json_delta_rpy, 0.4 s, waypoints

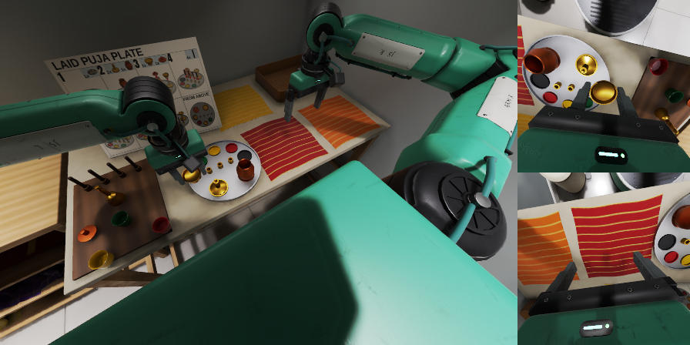R 430 -399 907, 0 0 -100, 0 100 0, 110. L 411 -16 873, 0 0 -100, 1 100 0, 49. Base. Head -32 57. Camera 114 -39 1259, 46 -29 -84, -53 -85 0

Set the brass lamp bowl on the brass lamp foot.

{"right": {"position": {"x": 0.0, "y": -0.1, "z": -0.1}}, "left": {"position": {"x": -13.8, "y": -44.1, "z": -8.6}, "rotation": {"roll": -0.3, "pitch": -0.1, "yaw": 0.0}, "grip": 0.39}, "base": {"forward": 0.1, "left": 0.1, "turn_left": 0.0}}
